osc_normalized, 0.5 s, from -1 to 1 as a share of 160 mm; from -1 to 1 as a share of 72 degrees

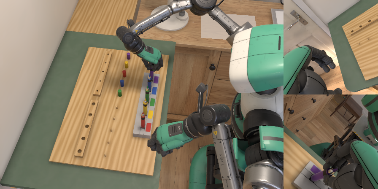R 485 -200 116, 0 1 -100, -99 -16 0, 7, tips 13 36 124, 24 57 126, 5 58 125, -10 43 56, -22 41 51. L 381 248 279, 0 -1 -100, -99 -15 1, 42, tips 15 -18 124, 23 -75 125, 6 -75 125, -10 -40 66, -21 -39 59. Base. Camera 387 698 1121, 9 -59 -80, -99 -15 0

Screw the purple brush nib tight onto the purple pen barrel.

[-0.003, -0.008, -0.002, 0.003, -0.002, -0.630, 1.00, 0.000, 0.000, 0.000, 0.000, 0.000, 0.000, -0.004, -0.006, -0.001, 0.000, 0.000, 0.000, 0.000, 0.000, 0.000, 0.000, 0.000, 0.000, 0.000, 0.000, 0.000, 0.13, 0.000, 0.000, 0.000, 0.000, 0.000, 0.000, 0.000, 0.000, 0.000, 0.000, 0.000, 0.000, 0.000, 0.000, 0.000, 0.000, 0.000, 0.000]
